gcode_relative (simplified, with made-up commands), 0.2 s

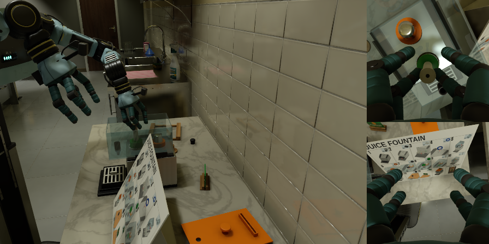R 472 -271 1209, 46 9 -89, 17 -99 -1, 69, tips 19 -42 131, 19 43 131, -19 43 131, -19 -43 131. L 488 100 1013, 35 -8 -93, -22 -98 0, 34, tips 18 26 131, 19 -25 131, -19 -15 133, -19 15 133. Base. Camera 782 -868 1423, -11 92 -38, 99 12 -1

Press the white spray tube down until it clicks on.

T1 G91 G1 X0.0 Y0.0 Z0.0 A0.0 B0.0 C0.0 S68.5
T2 G91 G1 X0.3 Y-0.2 Z-4.3 A0.0 B0.0 C0.0 S34.2
